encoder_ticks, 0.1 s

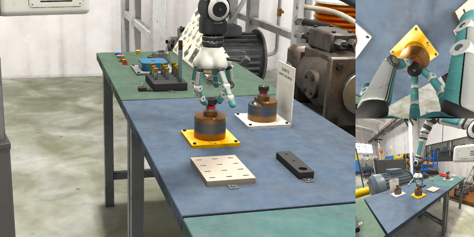R joints 4 53 109 -1 18 -166, 529 -30 120, 0 0 -100, -96 29 0, 30, tips 0 -23 147, 113 -37 129, 14 18 147, -14 19 148, -112 -36 129. Torso joints 913. Base. Camera -222 -1446 542, 40 87 -29, 91 -41 2
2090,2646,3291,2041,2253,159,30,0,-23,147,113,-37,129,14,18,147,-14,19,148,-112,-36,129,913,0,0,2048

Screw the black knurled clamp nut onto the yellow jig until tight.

2090,2646,3291,2041,2253,159,14,0,-17,144,112,-37,130,10,15,145,-11,14,145,-110,-35,131,913,0,0,2048
